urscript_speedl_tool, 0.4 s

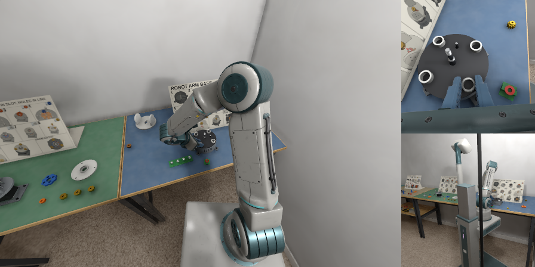R -5 570 444, 56 75 35, 53 0 -85, 22. Base. Head 2 48. Camera 643, 0 74 67, 100 0 0

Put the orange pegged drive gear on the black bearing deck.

speedl(in_tool([0.013, 0.006, -0.010, 0.00, 0.00, 0.00]), a=5)
rq_move(170)
set_base([0.000, 0.000, 0.000])
set_head([0.00, 0.00])
